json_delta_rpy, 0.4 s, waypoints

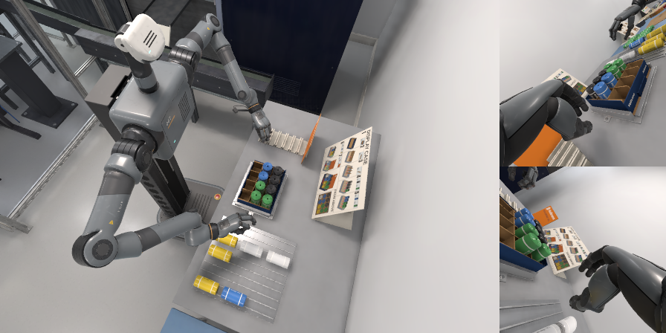R 457 -246 166, 67 15 -73, 50 63 59, 51, tips 17 13 124, 27 81 125, 6 80 125, -13 41 66. L 414 228 129, 30 -30 -91, -65 63 -42, 20, tips 17 -29 123, 25 -65 124, 6 -65 124, -13 -40 66. Base. Camera 535 -560 1275, -11 47 -88, 97 26 2

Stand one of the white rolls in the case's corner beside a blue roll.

{"right": {"position": {"x": 0.7, "y": -25.4, "z": -21.0}, "rotation": {"roll": -15.0, "pitch": 0.6, "yaw": 9.0}, "thumb": {"thumb_x": -0.1, "thumb_y": 0.1, "thumb_z": 0.0}, "index": {"index_x": 0.0, "index_y": -0.8, "index_z": 0.0}, "middle": {"middle_x": 0.0, "middle_y": -0.1, "middle_z": 0.0}, "ring": {"ring_x": -0.2, "ring_y": 0.3, "ring_z": -0.2}}, "left": {"thumb": {"thumb_x": 0.1, "thumb_y": 0.0, "thumb_z": 0.0}, "index": {"index_x": -0.2, "index_y": -0.1, "index_z": 0.0}, "middle": {"middle_x": 0.0, "middle_y": -0.1, "middle_z": 0.0}, "ring": {"ring_x": 0.0, "ring_y": -0.1, "ring_z": 0.0}}}
